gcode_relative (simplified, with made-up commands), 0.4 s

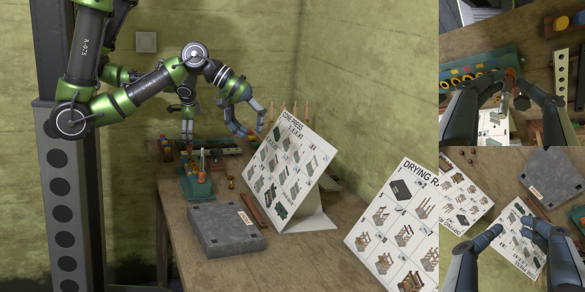R 433 -190 334, 42 4 -91, -82 43 -37, 29, tips 0 -24 146, 12 23 146, -12 23 146. L 238 259 133, 2 -5 -100, 9 99 -5, 18, tips 0 16 145, 12 -18 146, -12 -21 147. Base. Camera 345 -1281 700, 1 93 -36, 100 1 5

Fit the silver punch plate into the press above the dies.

T1 G91 G1 X-0.3 Y0.2 Z0.2 A0.0 B0.0 C0.0 S29.7
T2 G91 G1 X18.4 Y10.7 Z80.4 A-0.3 B0.3 C0.5 S49.1
T2 M100 (thumb) 0.0 17.4 0.0
T2 M100 (index) 0.0 -11.8 0.0
T2 M100 (middle) 0.0 -10.0 0.0
